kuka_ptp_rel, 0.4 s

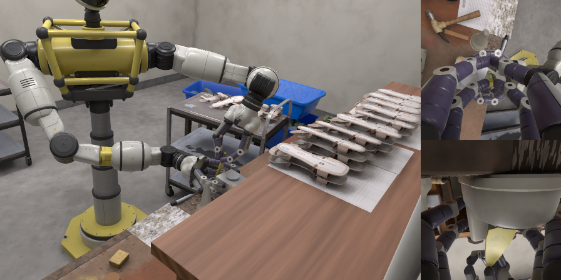R joints 45 -18 -91 67 -45 -46 4, 659 518 85, 76 65 -5, -65 76 0, 107, tips 29 -67 234, 29 66 234, -29 65 235, -29 -67 235. L joints 66 67 -55 100 -76 90 -102, 664 482 234, 3 -42 -91, -70 -66 28, 0, tips 29 9 234, 29 -14 234, -29 -14 235, -29 16 235. Torso joints 606. Camera 1826 -15 952, -83 31 -46, 31 95 7

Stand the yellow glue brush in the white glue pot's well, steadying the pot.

R: PTP_REL {A1 -0.03, A2 0.00, A3 -0.01, A4 -0.08, A5 -0.08, A6 0.05, A7 0.11}
R: GRIP(92.2)
L: PTP_REL {A1 -0.05, A2 -1.84, A3 -2.77, A4 -0.74, A5 -2.11, A6 0.20, A7 -0.10}
